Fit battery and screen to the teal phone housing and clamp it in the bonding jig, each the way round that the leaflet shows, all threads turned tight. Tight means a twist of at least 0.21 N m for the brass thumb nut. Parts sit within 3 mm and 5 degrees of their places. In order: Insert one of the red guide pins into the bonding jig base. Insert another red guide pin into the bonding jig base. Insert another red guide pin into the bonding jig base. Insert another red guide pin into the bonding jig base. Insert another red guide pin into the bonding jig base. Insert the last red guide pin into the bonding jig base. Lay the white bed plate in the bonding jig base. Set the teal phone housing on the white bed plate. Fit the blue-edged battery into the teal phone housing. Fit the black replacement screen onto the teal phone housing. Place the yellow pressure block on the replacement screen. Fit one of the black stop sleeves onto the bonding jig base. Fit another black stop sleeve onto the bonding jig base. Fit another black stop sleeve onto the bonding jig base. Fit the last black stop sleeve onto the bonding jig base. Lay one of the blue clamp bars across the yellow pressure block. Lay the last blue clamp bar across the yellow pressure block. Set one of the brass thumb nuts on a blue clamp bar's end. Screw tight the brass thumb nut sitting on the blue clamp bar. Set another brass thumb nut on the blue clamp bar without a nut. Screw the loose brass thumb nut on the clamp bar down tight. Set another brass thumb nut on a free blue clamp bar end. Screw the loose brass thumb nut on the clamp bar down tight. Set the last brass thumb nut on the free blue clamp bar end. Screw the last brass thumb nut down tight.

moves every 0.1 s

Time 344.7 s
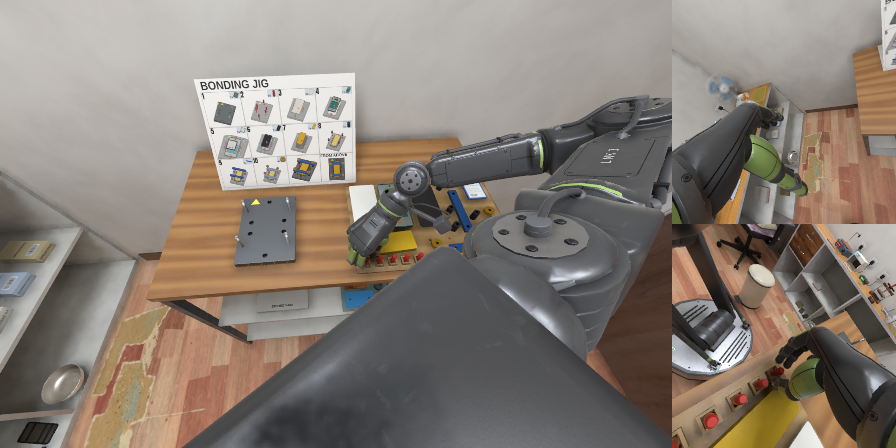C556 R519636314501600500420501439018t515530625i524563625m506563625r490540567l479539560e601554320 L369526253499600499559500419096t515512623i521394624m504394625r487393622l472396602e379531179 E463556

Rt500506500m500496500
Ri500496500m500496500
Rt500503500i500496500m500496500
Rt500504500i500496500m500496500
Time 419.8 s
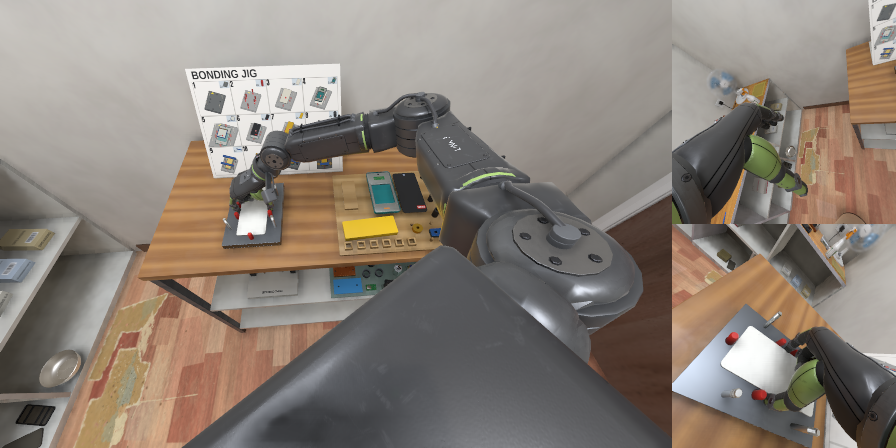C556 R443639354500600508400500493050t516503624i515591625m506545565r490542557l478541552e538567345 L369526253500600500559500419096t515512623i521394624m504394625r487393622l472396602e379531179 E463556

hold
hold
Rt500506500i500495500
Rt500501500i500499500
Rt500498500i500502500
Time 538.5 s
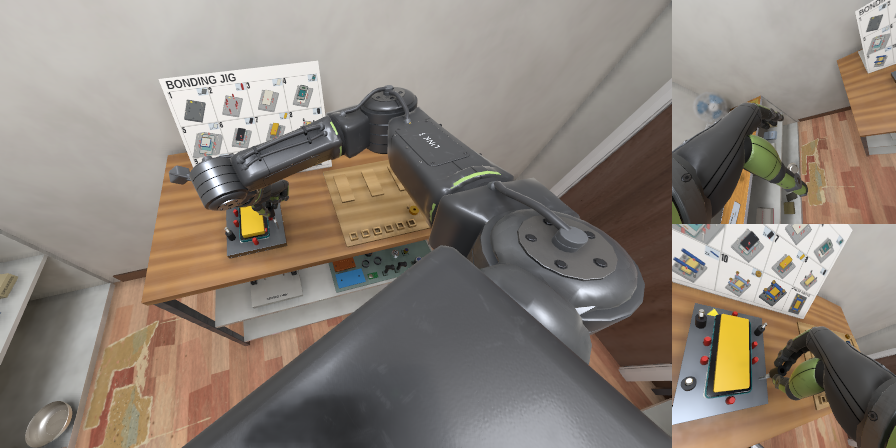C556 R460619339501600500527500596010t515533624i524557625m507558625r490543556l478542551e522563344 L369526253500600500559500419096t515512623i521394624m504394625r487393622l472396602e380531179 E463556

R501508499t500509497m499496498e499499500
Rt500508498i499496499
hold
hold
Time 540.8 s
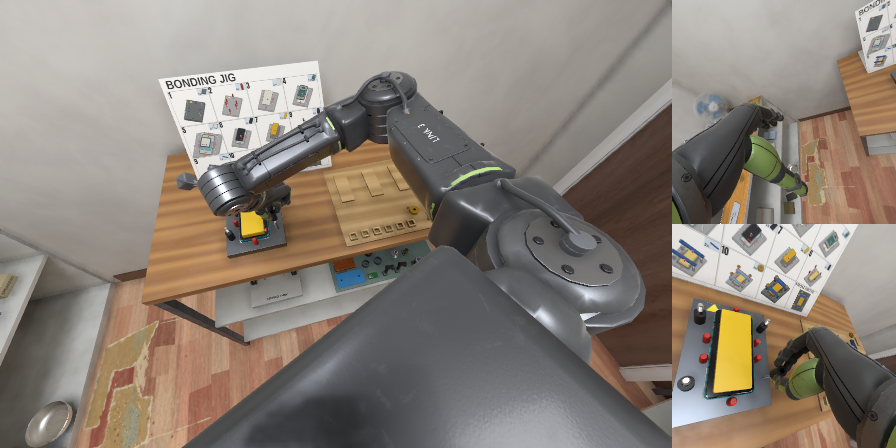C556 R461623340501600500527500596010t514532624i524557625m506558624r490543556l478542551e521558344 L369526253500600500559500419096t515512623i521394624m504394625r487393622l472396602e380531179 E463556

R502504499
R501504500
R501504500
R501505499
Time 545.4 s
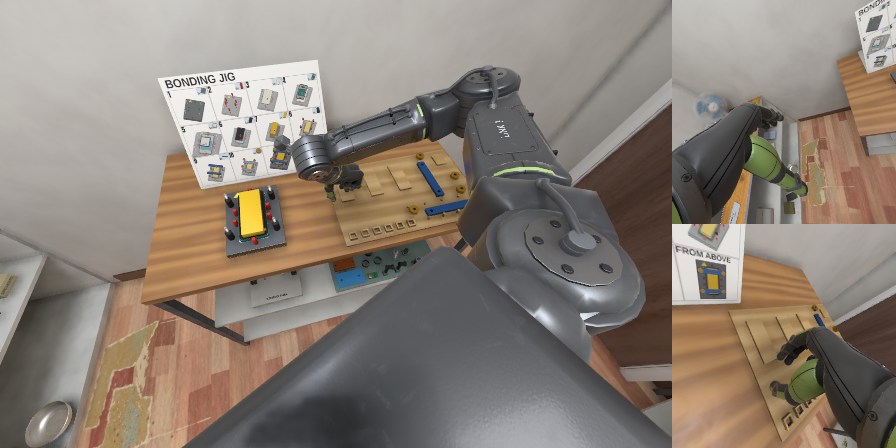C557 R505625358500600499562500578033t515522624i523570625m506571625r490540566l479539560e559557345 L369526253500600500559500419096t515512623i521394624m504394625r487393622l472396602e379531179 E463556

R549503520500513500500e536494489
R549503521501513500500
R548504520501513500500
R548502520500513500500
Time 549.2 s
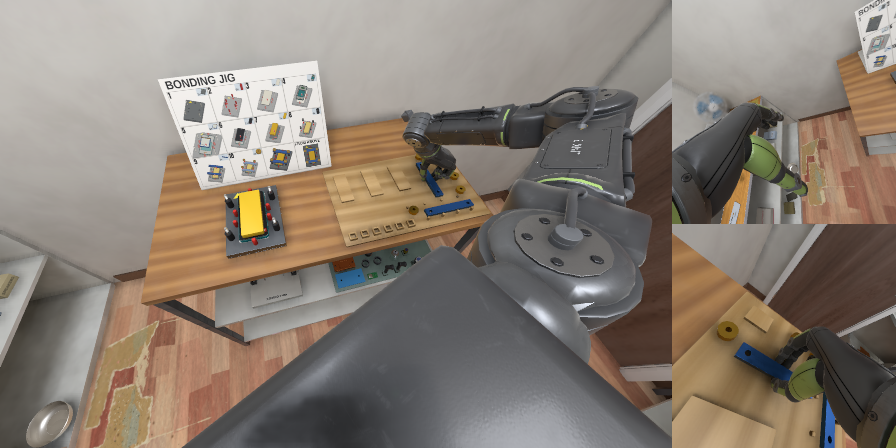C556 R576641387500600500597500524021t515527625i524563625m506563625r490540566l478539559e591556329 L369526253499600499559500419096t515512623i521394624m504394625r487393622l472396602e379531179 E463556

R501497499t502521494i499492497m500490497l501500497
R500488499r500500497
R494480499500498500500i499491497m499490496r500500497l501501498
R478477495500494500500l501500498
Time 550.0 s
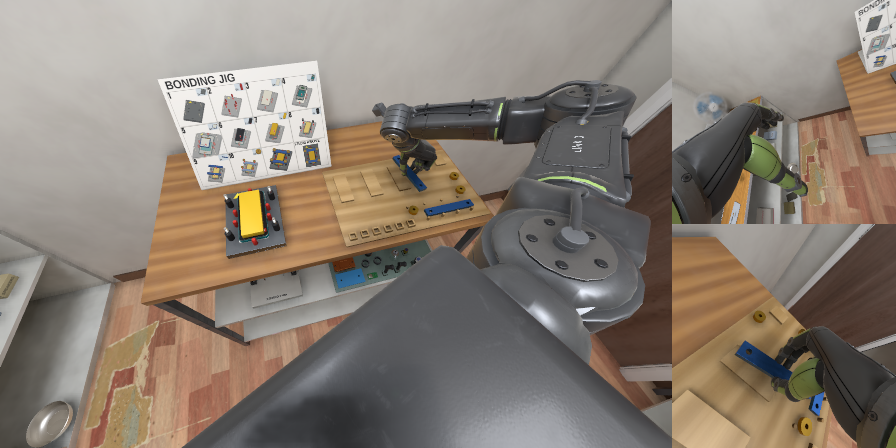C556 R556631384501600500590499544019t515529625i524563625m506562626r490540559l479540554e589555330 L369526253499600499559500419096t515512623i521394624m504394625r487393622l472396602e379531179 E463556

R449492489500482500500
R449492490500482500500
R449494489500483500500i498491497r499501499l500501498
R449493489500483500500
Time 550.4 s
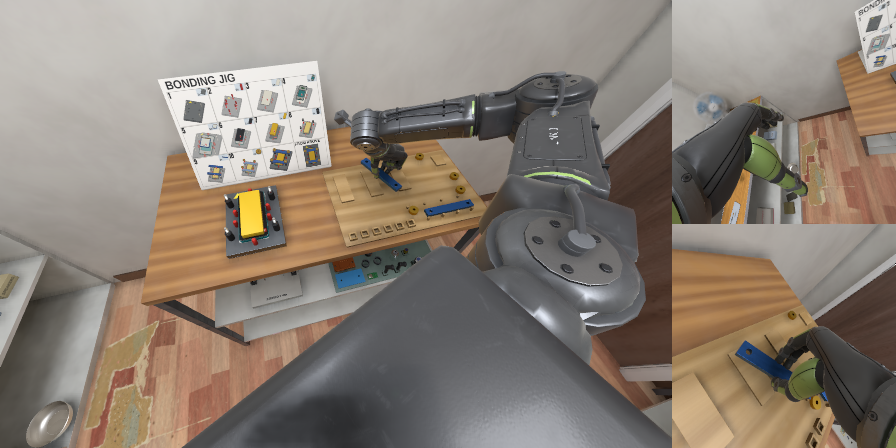C557 R531628379501600500573499568019t515529625i524563625m506562626r490541557l478541551e581555336 L369526253499600499559500419096t515512623i521394624m504394625r487393622l472396602e379531179 E463556

R449493489500482500500
R449493490500482500500m500490496r500501499e471498514
R449493490499482500500e469498513
R450492490499483501500e470498511
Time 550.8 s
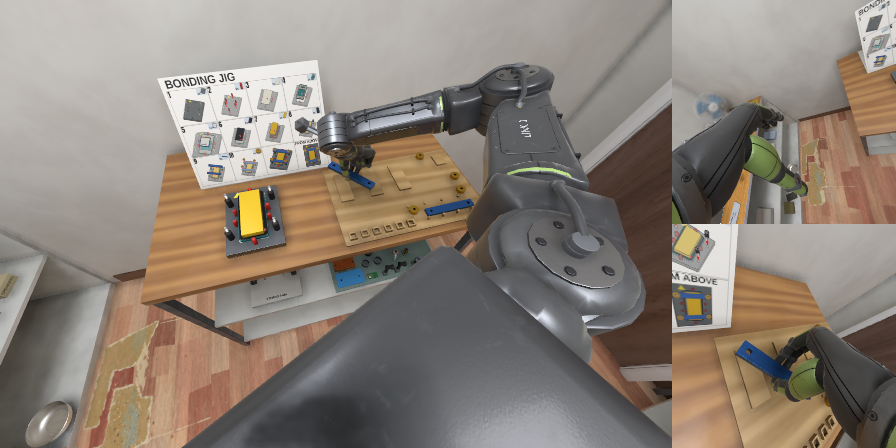C557 R509625375501600500552500585019t515529625i523563625m506562626r490542556l478542551e568555342 L369526253499600499559500419096t515512623i521394624m504394625r487393622l472396602e379531179 E463556

R450493489500483501500e468498510
R450494489500483500500
R449493489500482500500
R449492490500482501500
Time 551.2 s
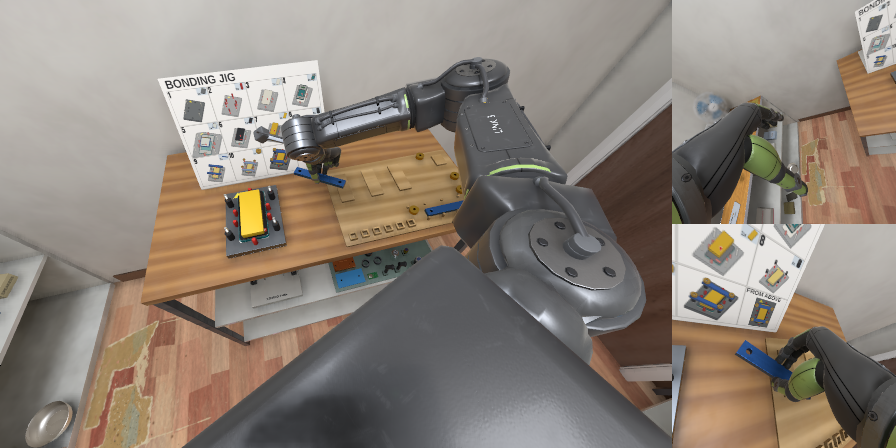C557 R489623371502600500531500595019t515529625i523563625m506562626r490542556l478542551e554554346 L369526253499600499559500419096t515512623i521394624m504394625r487393622l472396602e379531179 E463556

R450493490500483501500e466498504
R450493490500483501500e466495503
R450493490500482500500 Le500500500
R451494489500482500500
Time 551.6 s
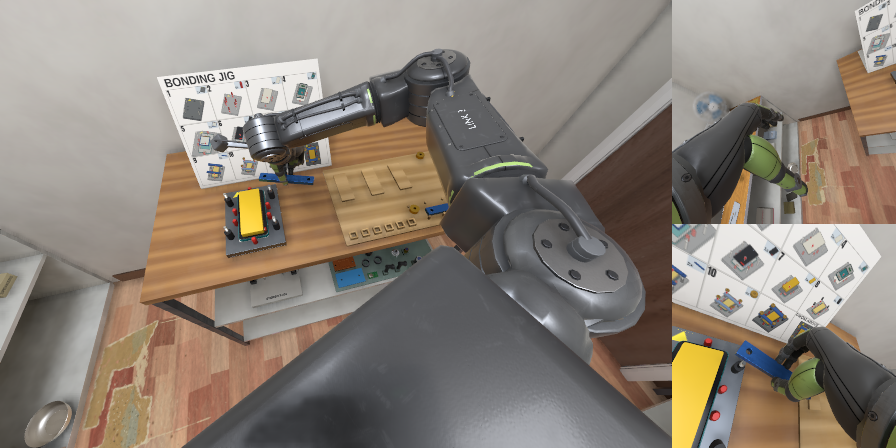C557 R467620367502600499505500600019t515529625i523563625m506562626r490542556l478542551e539552347 L369525253500600499559500419096t515512623i521394624m504394625r487393622l472396602e379531179 E463556

R450492490501483501500
R454498490500484500500
R458498492500486501500
R466502493500489501500
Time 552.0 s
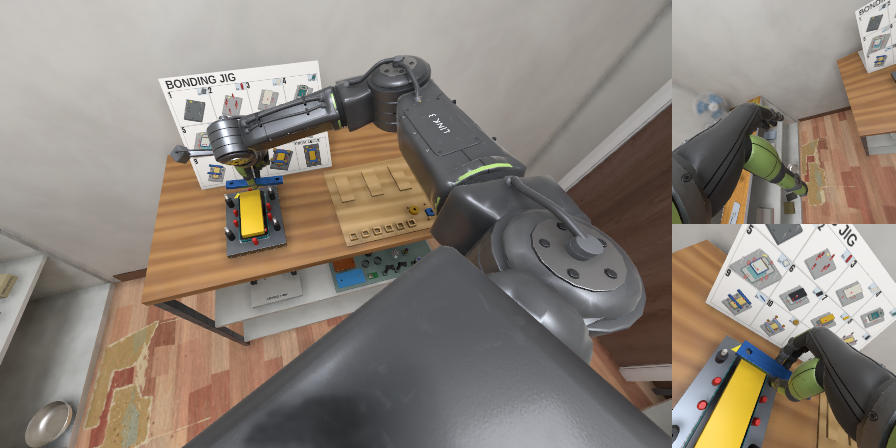C557 R444620364501600500479500598019t515529625i523563625m506562626r490542556l478542551e525553345 L369526253500600499559500419096t515512623i521394624m504394625r487393622l472396602e380531179 E463556

R475506495500493501500
R487510497
R497510499
hold
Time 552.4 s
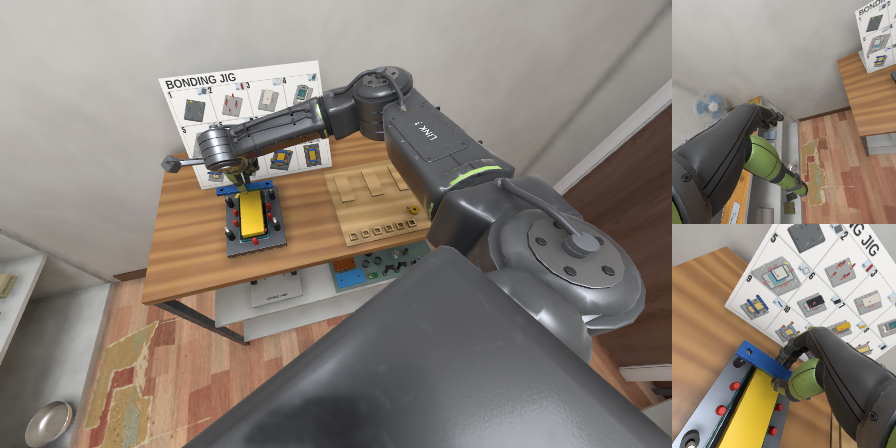C556 R439624363501600500475500597019t515529625i523563625m506562626r490542556l478542551e519556344 L369526253500600500559500419096t515512623i521394624m504394625r487393622l472396602e380531179 E463556

R502501500
Rt500520494r500501500
hold
R501499500500499500500
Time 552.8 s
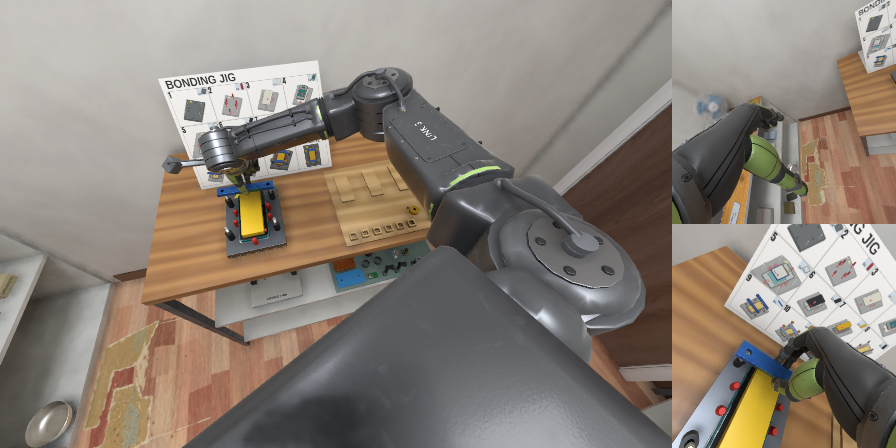C557 R439624363501600500475500597019t515529625i523562625m506562626r490543556l478542551e519556344 L369526253499600500559500419096t515512623i521394624m504394625r487393622l472396602e380531179 E463556

R501500500500497500500
R502502501500497499500
R502502501500498499500
R502501500
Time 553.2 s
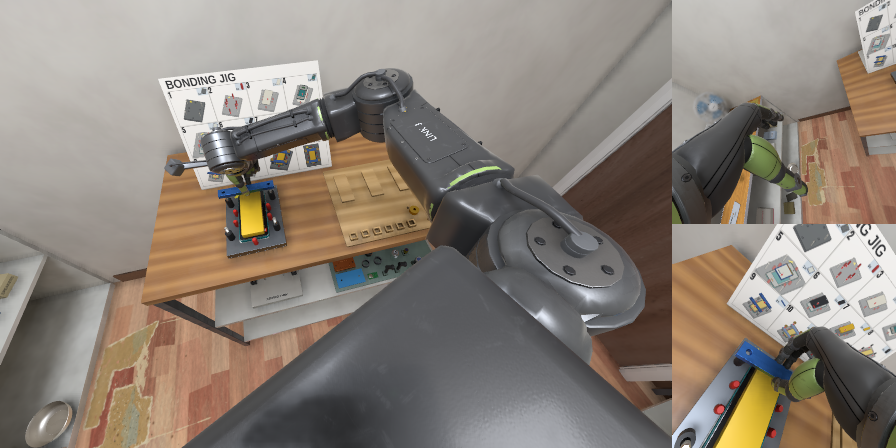C557 R439626363502600500472500596019t515529625i523562625m506562626r490543556l478542551e519557344 L369526253500600500559500419096t515512623i521394624m504394625r487393622l472396602e380531179 E463556

R501501500
R501501500
R501501500
R502502500
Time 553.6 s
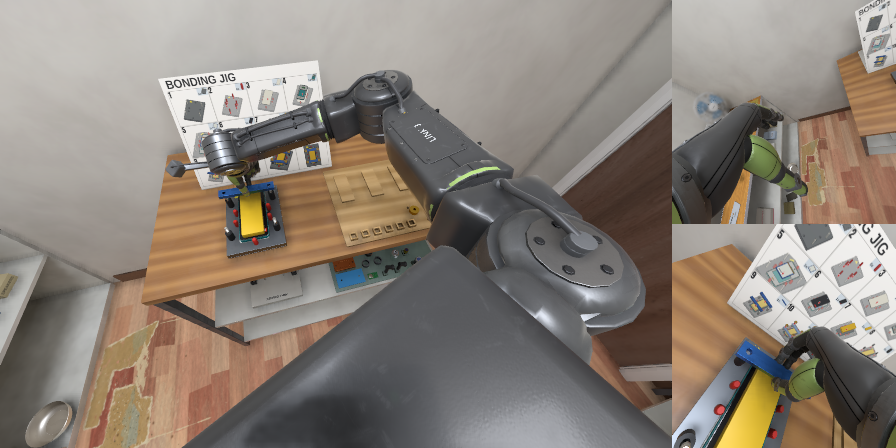C556 R439627363502600500472500596019t515529625i523563625m506562626r490543556l478542551e519557344 L369526253500600500559500419096t515512623i521394624m504394625r487393622l472396602e380531179 E463556

R502503499
R501504499
R501504499
R501505500
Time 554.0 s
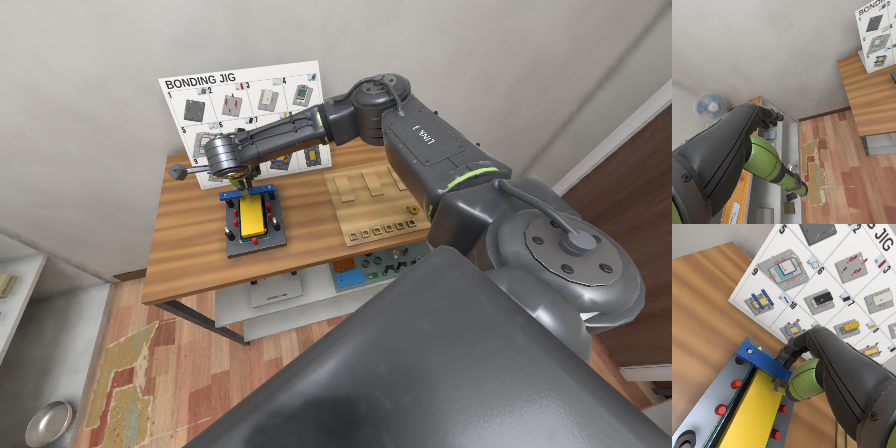C557 R439629363502600500472500596019t515529625i523563625m506562626r490543556l478542551e519559344 L369526253500600499559500419096t515512623i521394624m504394625r487393622l472396602e380531179 E463556

R501505500e497501499
R501504499e497501499
R501502499e498501499
R502502500e500501500
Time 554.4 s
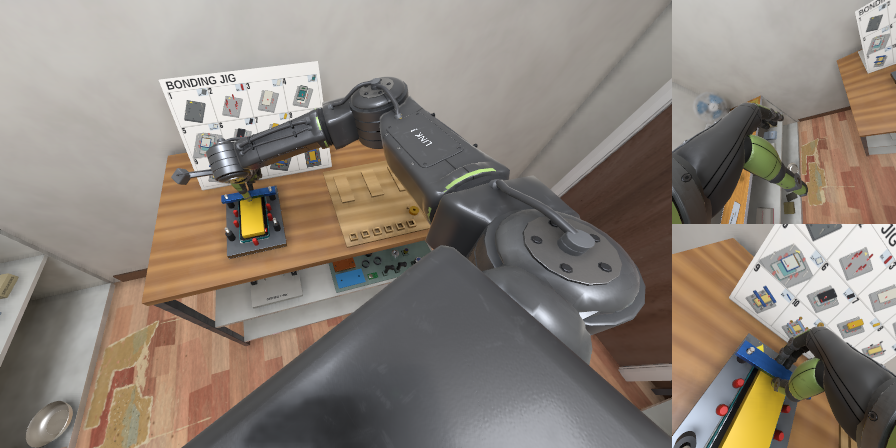C557 R439632363502600500472500596019t515529625i523563625m506562626r490543556l478542551e519560343 L369527253500600500559500419096t515512623i521394624m504394625r487393622l472396602e380531179 E463556

R501501500
hold
R501499500t502520494 L502498500
hold
hold
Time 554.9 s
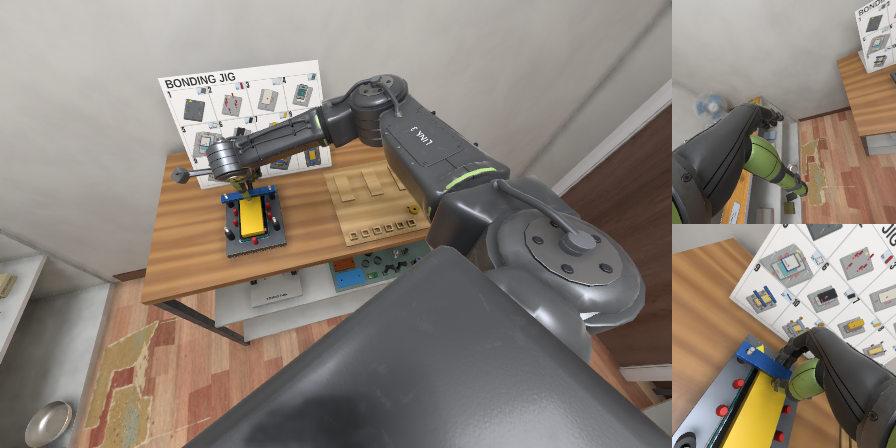C556 R439631363502600500472500596019t515529625i523562625m506562626r490543556l478542551e518559343 L369526253499600500559500419096t515512623i521394624m504394625r487393622l472396602e380531179 E463556

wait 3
R502499499t501512497i499495499m500494498
Rt500502500i500499500m500499500
Rt500498500i500502500m500502500
Rt500496500i500504500m500504500
Rt500494500i500507500m500508500r500499501l500499501
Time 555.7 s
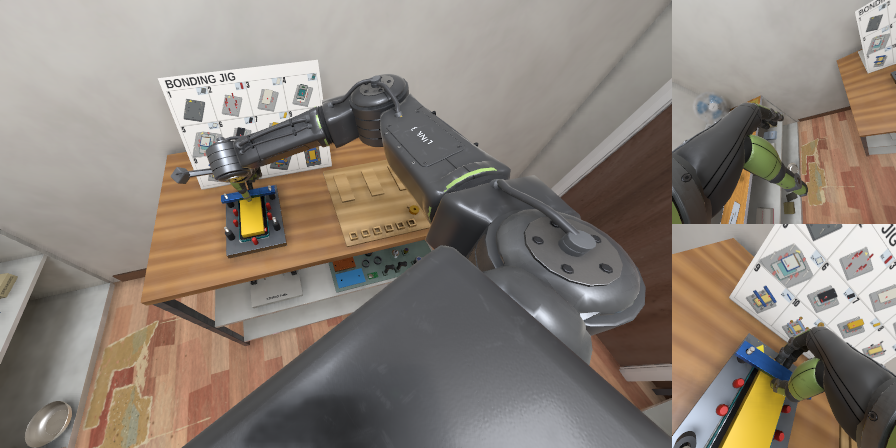C556 R439631363502600500472500596024t515526625i523565625m506564626r490543556l478542551e519559343 L369526253500600499559500419096t515512623i521394624m504394625r487393622l472396602e380531179 E463556

Rt500495499r500500503
Rt500498500i500503500m500505500r500499504l500499504
Rm500501500r500497505l500499504
Rt500501500m500500499r500498506l501499506
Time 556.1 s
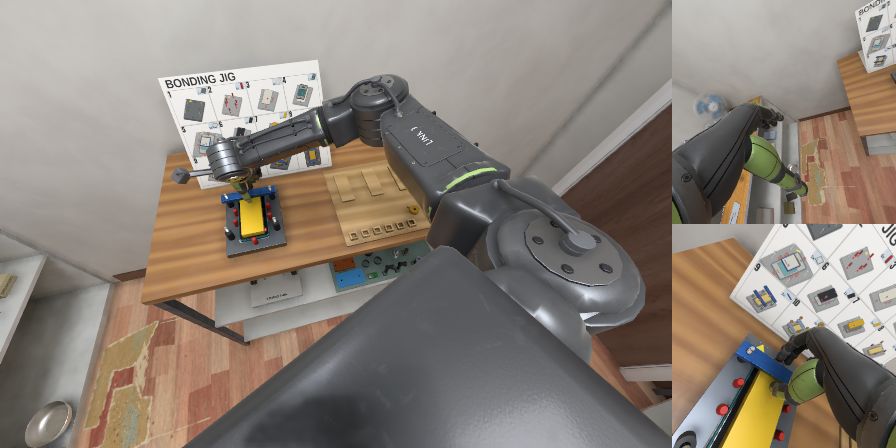C556 R439631363502600500472500596034t515522625i523570625m506571626r490541560l478540554e519559343 L369526253500600500559500419096t515512623i521394624m504394625r487393622l472396602e380531179 E463556

hold
R501494500r500501503l501499504
R502484500r500500502l500500502
R510478500
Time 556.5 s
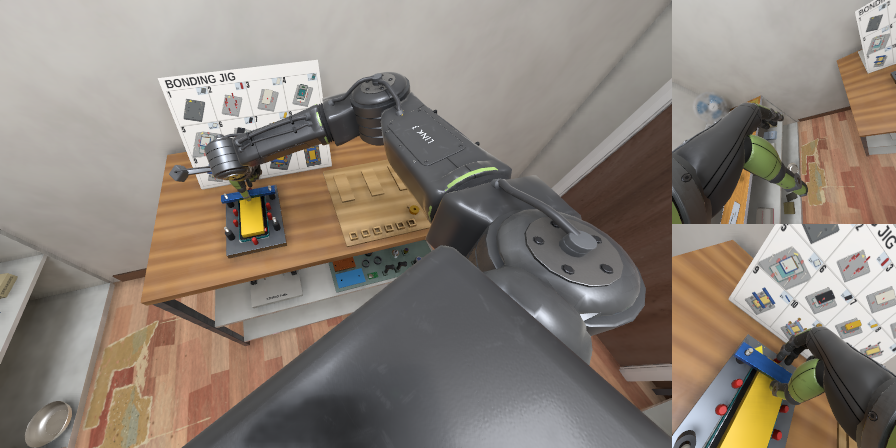C557 R439628363502600500472500596033t515523624i523570625m506571625r490541565l479539559e519558344 L369526253500600500559500419096t515512623i521394624m504394625r487393622l472396602e380531179 E463556

R529481499
R545488499
R553495499e549491507
R555499499
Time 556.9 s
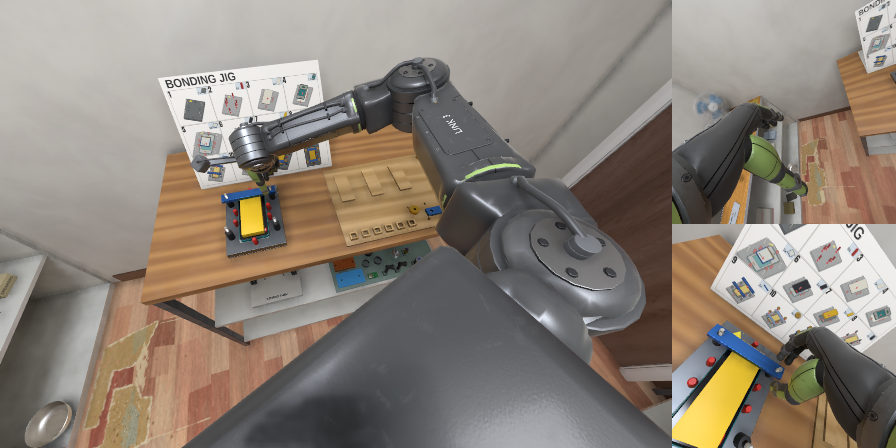C556 R455622362501600500472500596033t515523624i523570625m506571625r490540566l478539559e535553347 L369526253500600500559500419096t515512623i521394624m504394625r487393622l472396602e380531179 E463556

R555501498
R554502498500501500500
R554503498
R554503498e551498488
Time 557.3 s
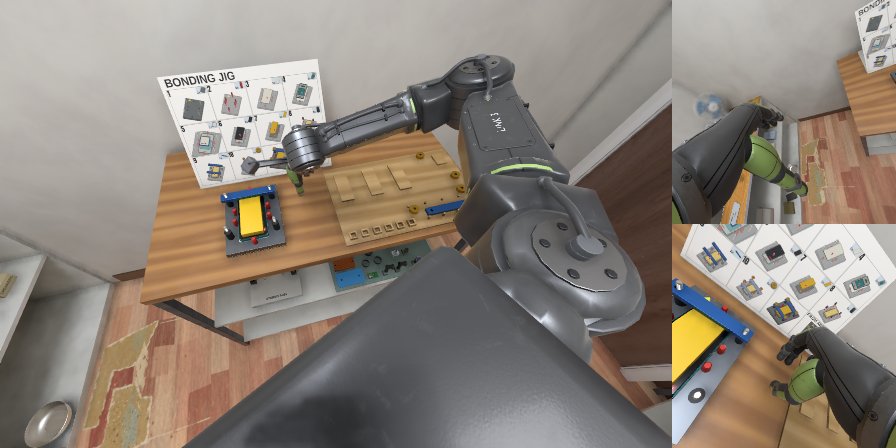C557 R479623361501600500473500596033t515523624i523570625m506571625r490540566l478539559e558553345 L369525253500600500559500419096t515512623i521394624m504394625r487393622l472396602e379530179 E463556

R554503498e552496484
R554503499e553498479
R555504498e552500474
R555503498
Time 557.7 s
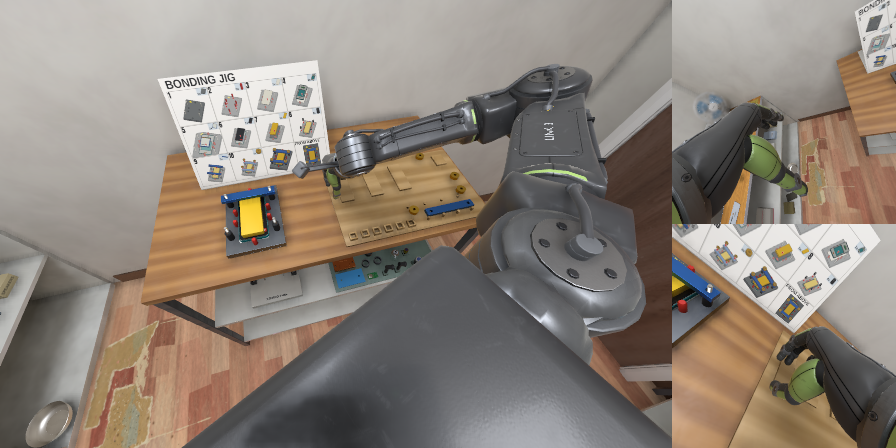C557 R502626360501600500473500596033t515523624i523570625m506571625r490540566l478539559e581553336 L369526253500600499559500419096t515512623i521394624m504394625r487393622l472396602e379531179 E463556

R554502498500501500500
R554503498
R554503498
R554503498
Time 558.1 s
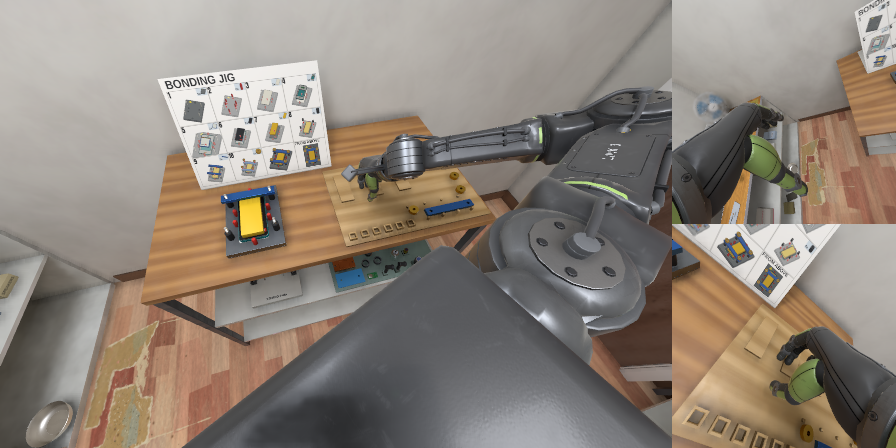C556 R522627360501600500473500596033t515523624i523570625m506571625r490540566l478539559e601553319 L369526253500600499559500419096t515512623i521394624m504394625r487393622l472396602e379531179 E463556

R554503498
R554503498
R554502498500501500500e524495452
R554502498e518494454
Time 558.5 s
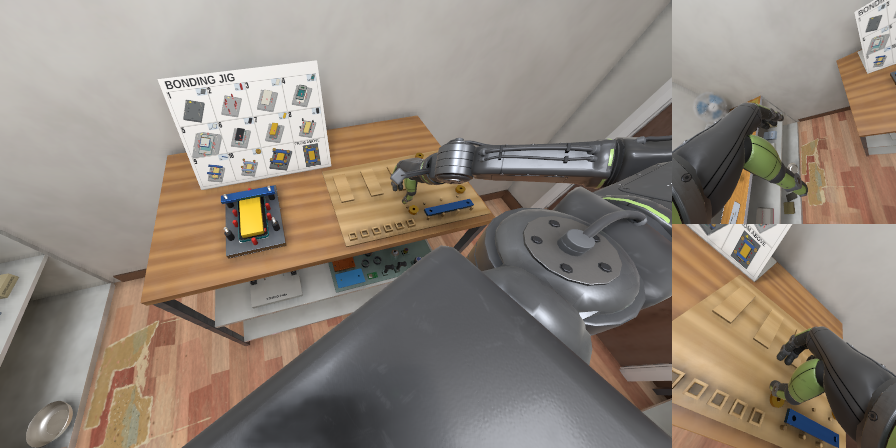C556 R548628359501600500474500596033t515523624i523570625m506571625r490540566l478539559e614550298 L369526253499600499559500419096t515512623i521394624m504394625r487393622l472396602e379531179 E463556

R553503498e513492459
R552504498
R549506498
R544507499
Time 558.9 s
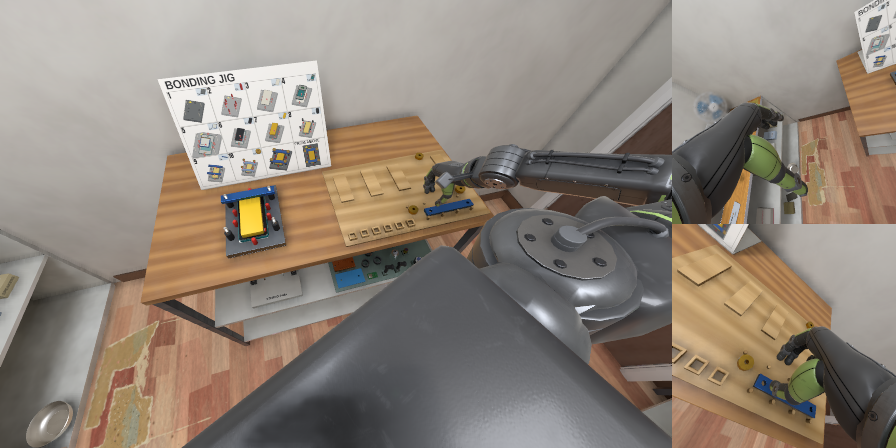C556 R570630358501600500474500597033t515523624i523570625m506571625r490540566l478539559e618545283 L369526253499600500559500419096t515512623i521394624m504394625r487393622l472396602e379531179 E463556

R537509499
R526511499500501500500
R514512499
R505510500500500500500 L499500500
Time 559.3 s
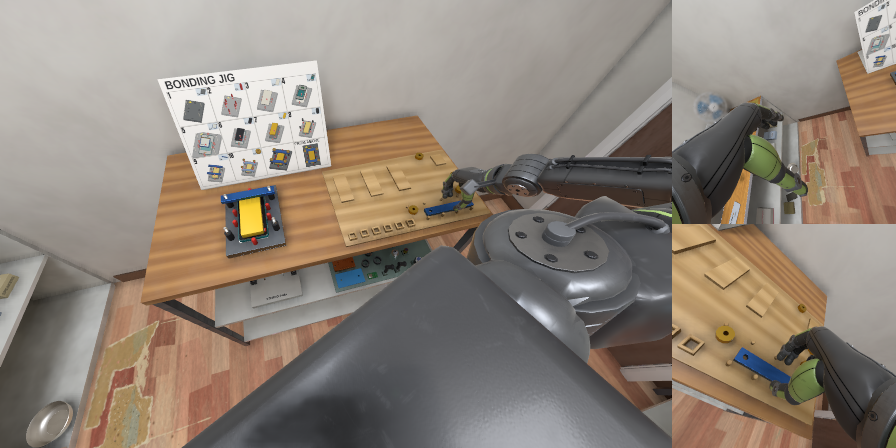C556 R583635357501600500475500597033t515523624i523570625m506571625r490540566l478539559e618542281 L369526253499600500559500419096t515512623i521394624m504394625r487393622l472396602e379531179 E463556

hold
hold
hold
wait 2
R499500500
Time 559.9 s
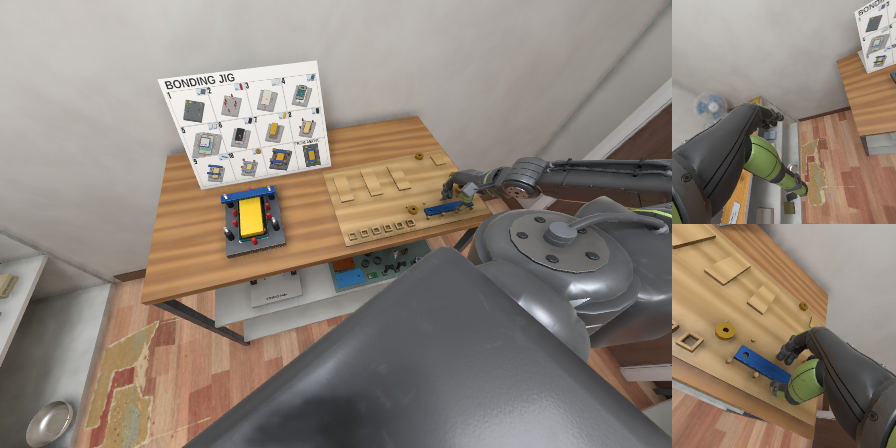C556 R583636357501600500475500597033t515523624i523570625m506571625r490540566l478539559e618543282 L369526253499600500559500419096t515512623i521394624m504394625r487393622l472396602e379531179 E463556

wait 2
R499499500
hold
Rt500502500i500499500m500498500
Rt500505499i500498500m500499500
R499500500t500502500i500499500m500498500
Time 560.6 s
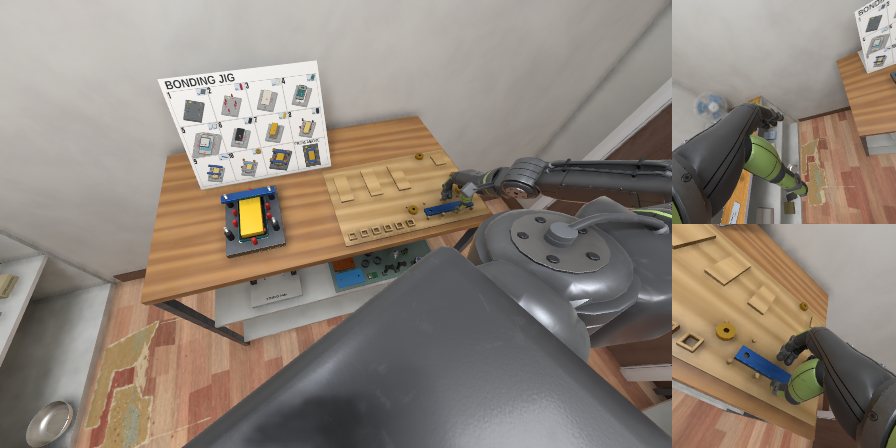C556 R583637357501600500475500597030t515524624i523569625m506570625r490540566l478539559e618543282 L369526253499600500559500419096t515512623i521394624m504394625r487393622l472396602e379531179 E463556

Rt500505499i500497500m500498500
Rt500499500i501500500m500499500
hold
Ri500501500
hold
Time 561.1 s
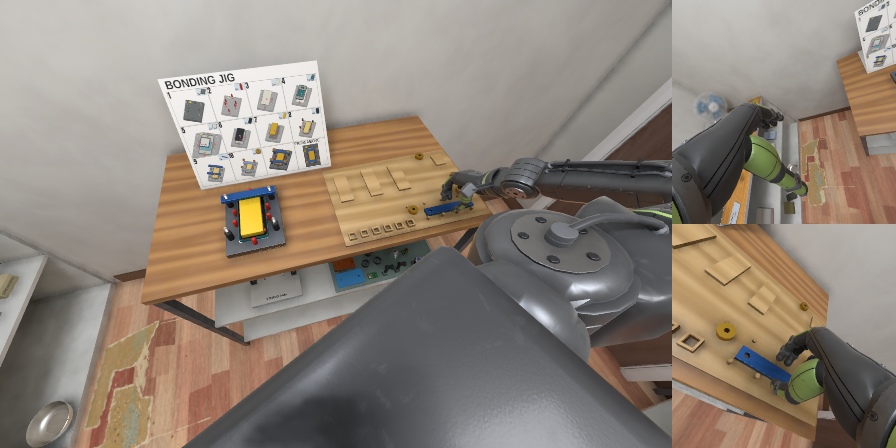C556 R582637357501600500474500597028t515525624i524568625m506568625r490540566l478539559e618543282 L369526253499600500559500419096t515512623i521394624m504394625r487393622l472396602e379531179 E463556

R499503501
R499508501
R499510501
R500509500
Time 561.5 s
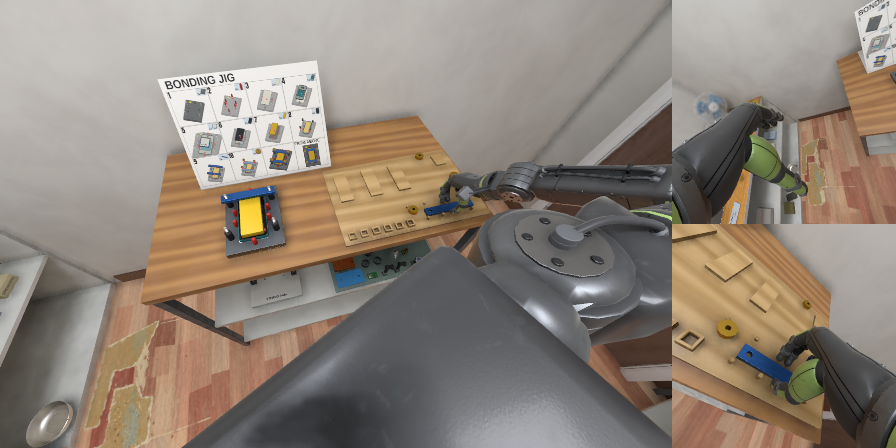C556 R582640358501600500474500597028t515525624i524568625m506568625r490540566l478539559e618545283 L369526253499600500559500419096t515512623i521394624m504394625r487393622l472396602e379531179 E463556

R500505500
hold
hold
Rt500503500i500497500m500497500
R500500500t500504500i500495500m500496500
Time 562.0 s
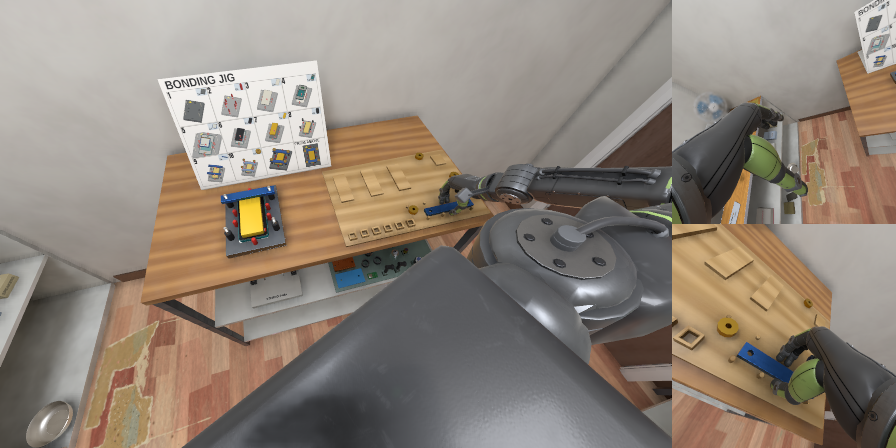C556 R582641358501600500475500597027t515525624i524567625m506567625r490540566l478539559e618546283 L369526253499600500559500419096t515512623i521394624m504394625r487393622l472396602e379531179 E463556

Rm500496500
Rt500504500i500495500m500496500
Rt500505500i500495500m500496500
Rt500501500i500499500m500496500
Rt500504499i500498499m500499499
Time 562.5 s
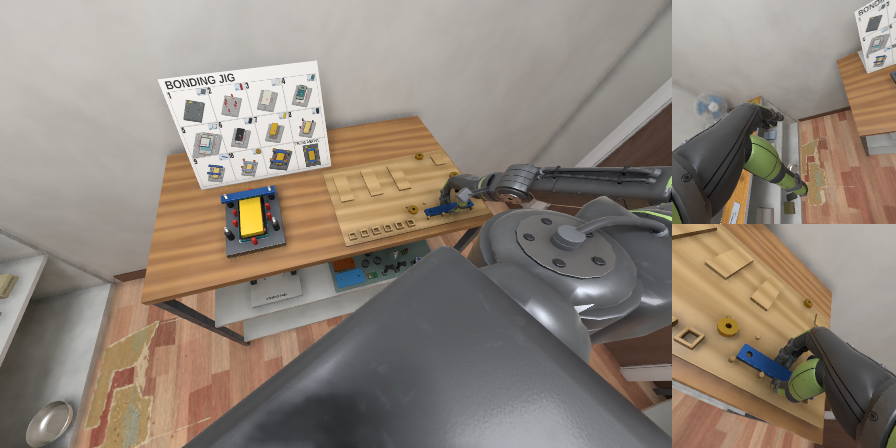C556 R582641358501600500474500597022t515526625i524563626m506563626r490540566l478539559e618546283 L369526253499600500559500419096t515512623i521394624m504394625r487393622l472396602e379531180 E463556

Rt501511497i499495498m500497498r500500498l501500499
Rt501518495i499492497m500494497r500500497l501500497
Rt502520494i499491497m500493497
Rt502520494m500493497r500500497
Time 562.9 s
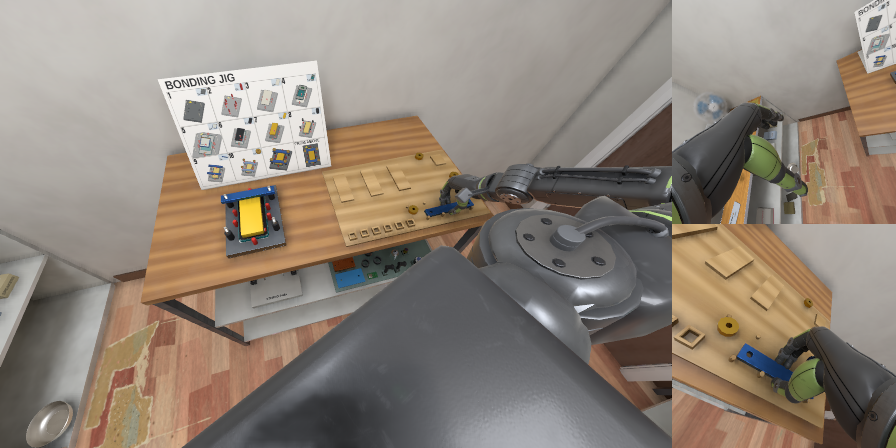C556 R582641358501600500475500597019t515528624i524562625m507562625r490540563l479539557e618546284 L369526253499600500559500419096t515512623i521394624m504394625r487393622l472396602e379531180 E463556

R499492501r500500497l500500498
R497482501m499493497l500500498
R484478501m499492497r500500497l500501498
R467480500e501506499
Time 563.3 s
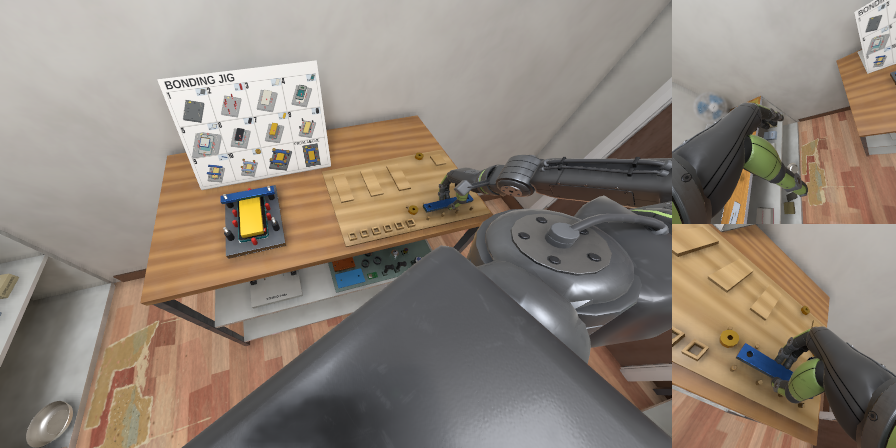C556 R579636358501600500475500597019t515528624i524562625m506562625r490540560l479540555e618544282 L369526253499600499559500419096t515512623i521394624m504394625r487393622l472396602e378531179 E463556

R455484500r500501497l500501498e500517506
R449487501
R447490500
R447493499r499501498l500501498
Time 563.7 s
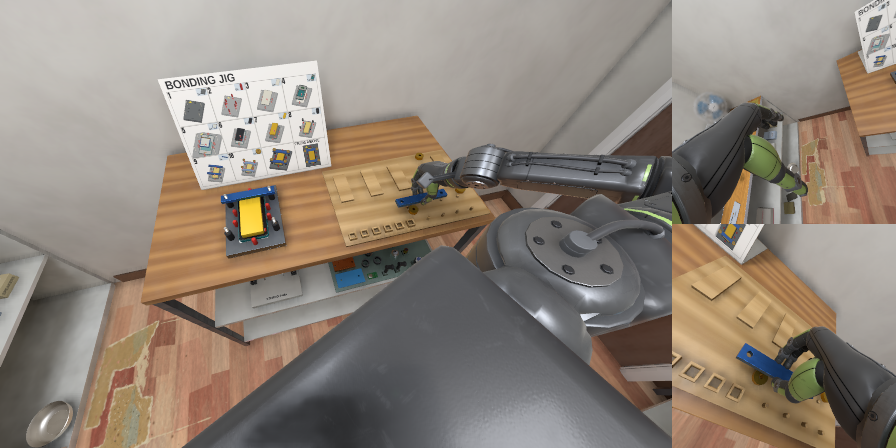C556 R556630358501600500475500597019t515528624i524562625m506562625r490541558l479541553e617550289 L369526253499600500559500419096t515512623i521394624m504394625r487393622l472396602e379531179 E463556

R447493498
R447493497
R447493495r500502499
R447493494
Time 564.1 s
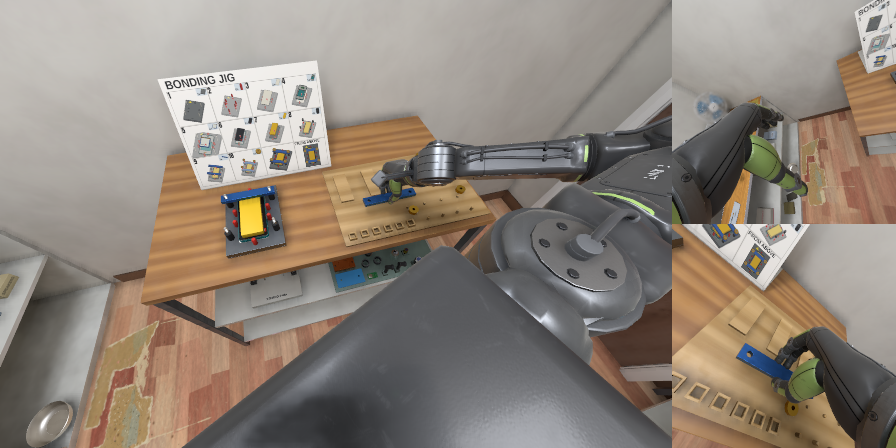C556 R533627357501600500475500597019t515528624i524562625m506562625r490542556l478542551e609552308 L369526253499600499559500419096t515512623i521394624m504394625r487393622l472396602e379531179 E463556

R447493493
R448494493
R448493492
R448493490e449496543
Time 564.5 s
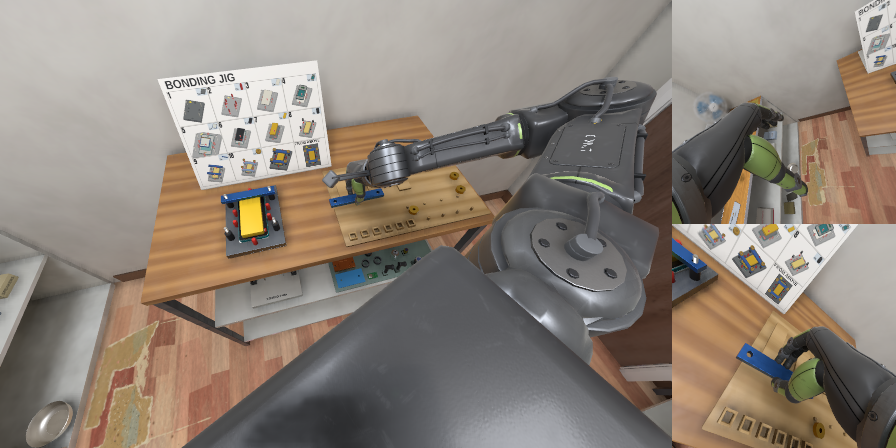C556 R510625354501600500475500597019t515528624i524562625m506562625r490543556l478542551e592553328 L369526253499600499559500419096t515512623i521394624m504394625r487393622l472396602e379531179 E463556

R448493489
R449493489
R450493487
R449493486e441498521
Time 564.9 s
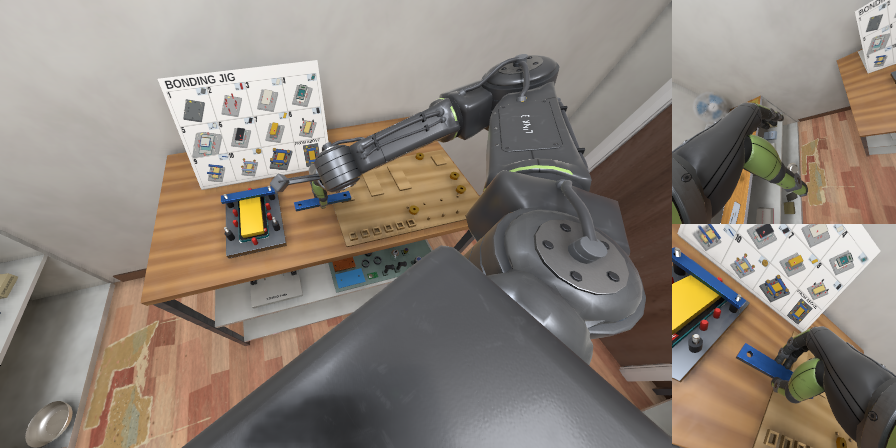C557 R488623349501600500475500597019t515528624i524562625m506562625r490543556l478542551e568552342 L369526253499600499559500419096t515512623i521394624m504394625r487393622l472396602e379531179 E463556

R450493486e441496516
R450492485e442499510
R450493484e443499506
R451494483
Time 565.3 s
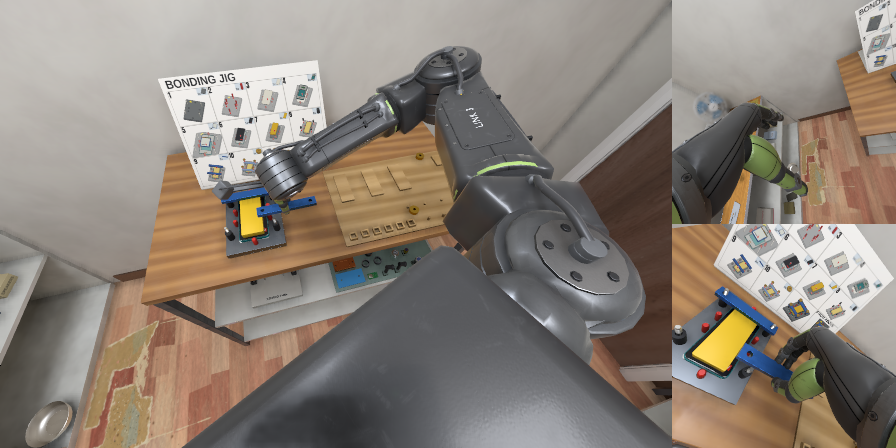C557 R469621344501600500475500597019t515528624i524562625m506562625r490543556l478542551e543551347 L369526253499600499559500419096t515512623i521394624m504394625r487393622l472396602e379531179 E463556

R454495483
R457497483
R464501486e458502492
R471505488e467504492
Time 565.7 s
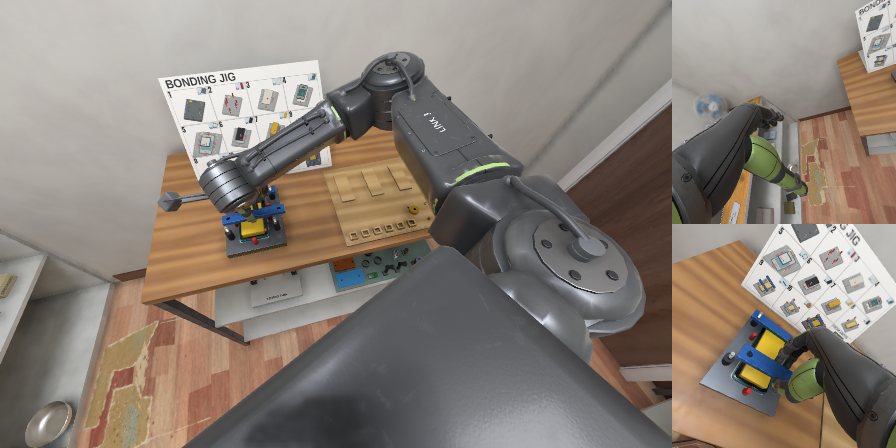C556 R448620337501600500475500597019t515528624i524562625m506562625r490543556l478542551e522551345 L369526253500600499559500419096t515512623i521394624m504394625r487393622l472396602e380531179 E463556

R483508493
R494510497
R500507500
hold
